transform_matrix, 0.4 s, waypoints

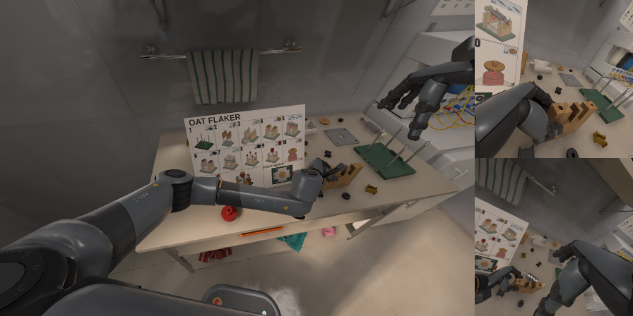R 500 -296 354, 0 0 -100, 100 0 0, 96, tips 17 -13 122, 29 106 123, 6 107 125, -18 107 121. L 543 -269 82, 15 -81 -56, -96 -26 11, 16, tips 17 -30 123, 25 -62 125, 6 -62 124, -14 -43 56. Base. Camera 129 12 561, 68 11 -73, 16 -99 0
right matrix: 0.000 1.000 -0.001 0.500 1.000 0.000 0.001 -0.296 0.001 -0.001 -1.000 0.354; gripper: 0.096; thumb: 0.017 -0.013 0.122; index: 0.029 0.106 0.123; middle: 0.006 0.107 0.125; ring: -0.018 0.107 0.121
left matrix: 0.235 -0.960 0.155 0.543 -0.521 -0.259 -0.814 -0.269 0.821 0.110 -0.560 0.082; gripper: 0.016; thumb: 0.017 -0.030 0.123; index: 0.025 -0.062 0.125; middle: 0.006 -0.062 0.124; ring: -0.014 -0.043 0.056
base: 0.000 0.000 0.000

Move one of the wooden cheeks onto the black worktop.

right matrix: 0.000 1.000 0.000 0.499 1.000 0.000 0.001 -0.296 0.001 0.000 -1.000 0.354; index: 0.029 0.106 0.124
left matrix: 0.233 -0.960 0.155 0.543 -0.520 -0.257 -0.815 -0.270 0.822 0.109 -0.559 0.080; gripper: 0.001; thumb: 0.023 -0.071 0.103; index: 0.023 -0.035 0.113; middle: 0.006 -0.042 0.114
